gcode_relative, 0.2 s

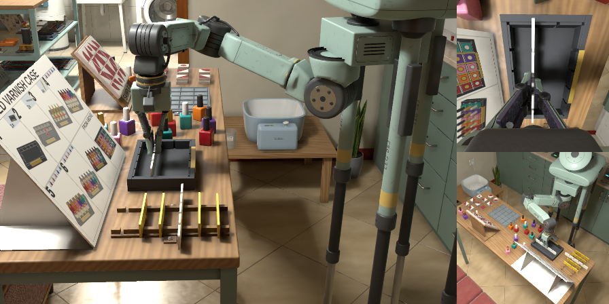R 689 90 62, -1 -1 -100, -98 18 0, 3. Base. Camera 790 1277 562, -21 -89 -40, -97 22 1

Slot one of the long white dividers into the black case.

G91 G1 X0.1 Y0.1 Z-7.3 A0.0 B0.0 C0.0 S0.4
